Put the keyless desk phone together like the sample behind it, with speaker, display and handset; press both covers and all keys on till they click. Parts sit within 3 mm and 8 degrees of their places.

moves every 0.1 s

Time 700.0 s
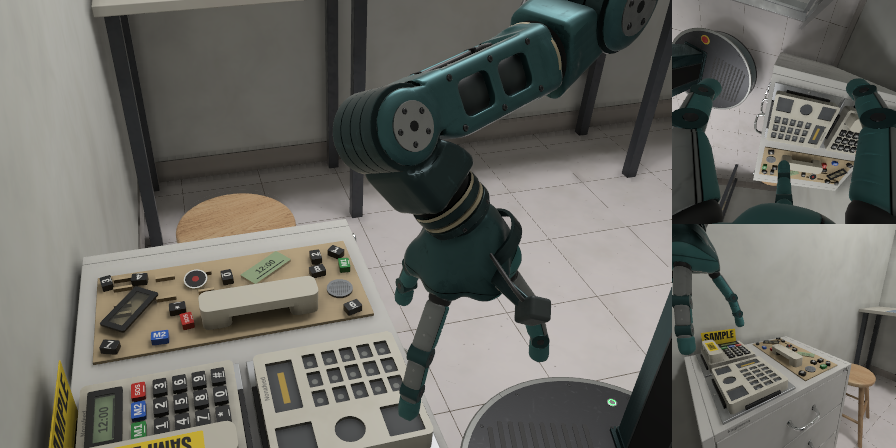C536 R526618365500600500400500505148t500416653i573542653m427542653e558547407

hold
B500500497
B500500489
B500500477
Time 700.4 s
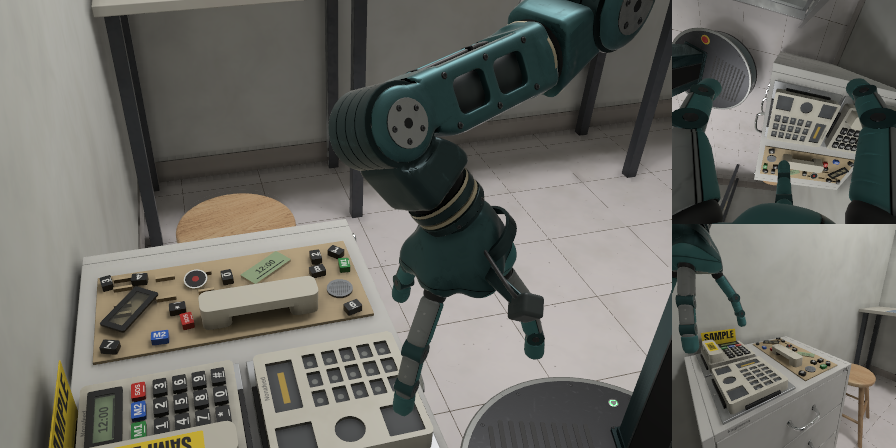C536 R525618366500600500400500506148t500416653i573542653m427542653e558547408

R499500501 B500500466
B500500456
B500500447
B500500439
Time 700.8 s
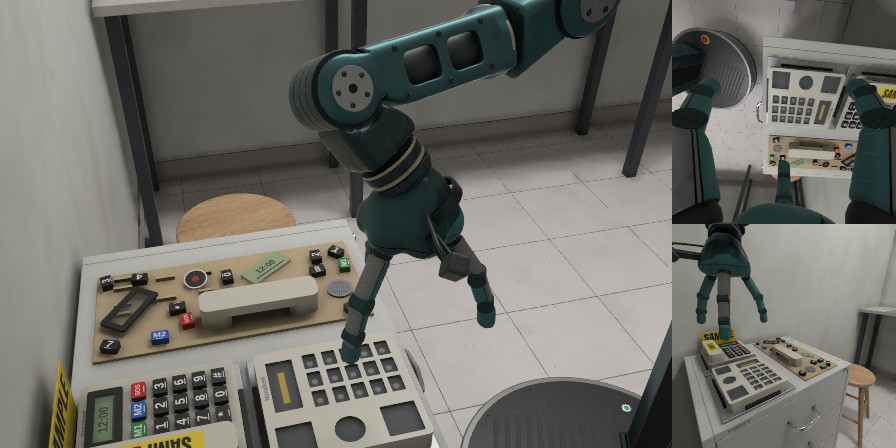C536 R514618383500600500402500521148t500416653i573542653m427542653e554546417

R500500501 B500500433
B500500428
B500500425
B500500423
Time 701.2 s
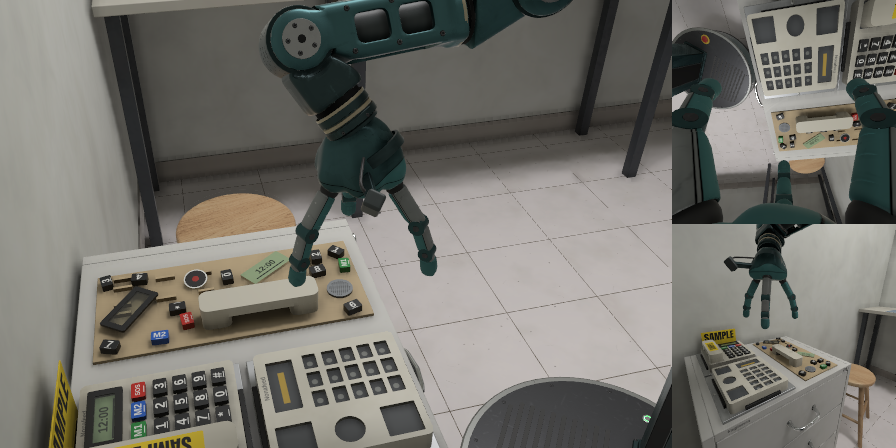C536 R504618405500600500408500540148t500416653i573542653m427542653e550546432

B500500422
B500500424
B500500427
B500500432
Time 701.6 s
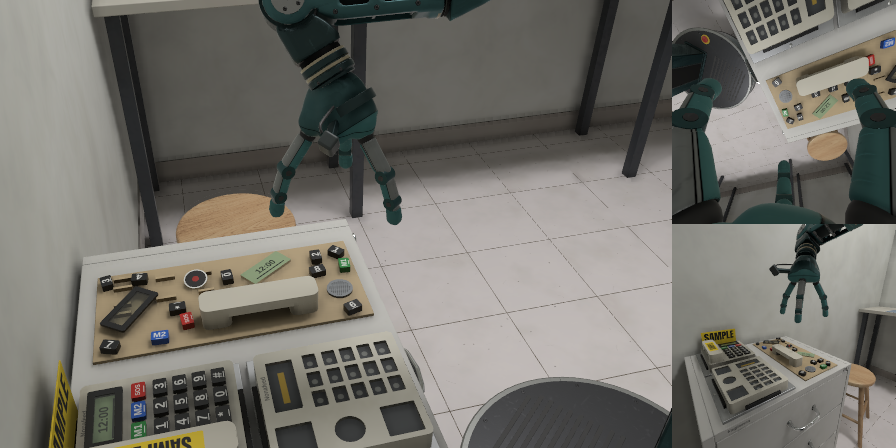C536 R499618437500600500422500562148t500416653i573542653m427542653e549547450

B500500438
B500500446
B500500455
B500500464
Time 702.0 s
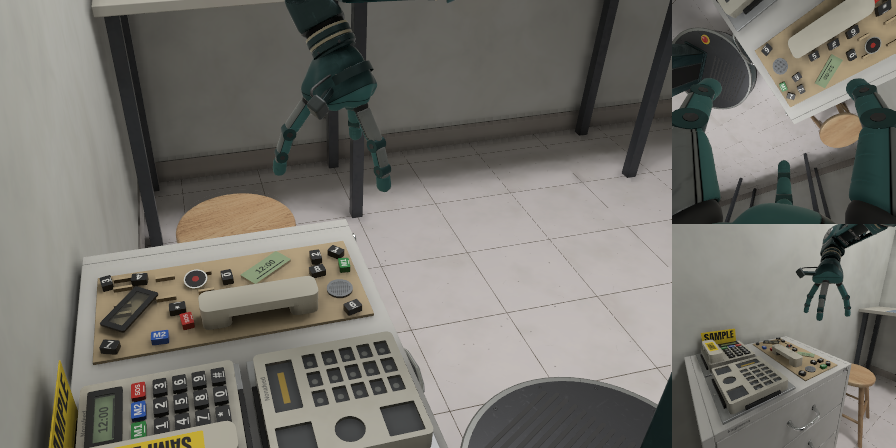C536 R499618457500600500432500574148t500416653i573542653m427542653e551547462

R500500499 B500500474
B500500485
R500499498 B502500496
B511500501
